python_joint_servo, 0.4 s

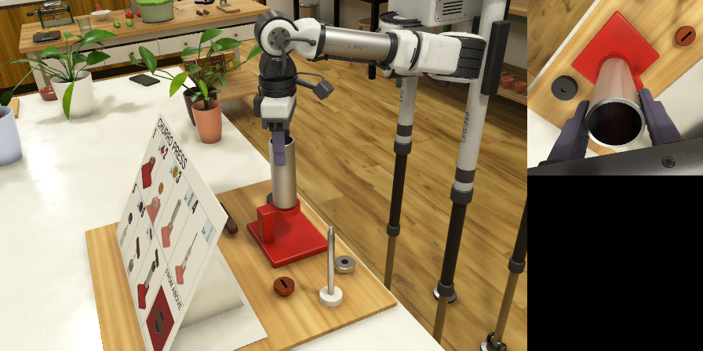R joints -80 105 78 84 76 103 19, 684 321 226, 0 0 -100, 45 89 0, 48. Torso joints 677. Base. Camera 911 1083 648, -20 -84 -51, -96 28 -7
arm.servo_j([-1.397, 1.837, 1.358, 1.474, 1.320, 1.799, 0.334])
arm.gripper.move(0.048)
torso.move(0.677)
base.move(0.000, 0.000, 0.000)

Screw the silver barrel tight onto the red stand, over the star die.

arm.servo_j([-1.396, 1.825, 1.343, 1.471, 1.331, 1.814, 1.278])
arm.gripper.move(0.039)
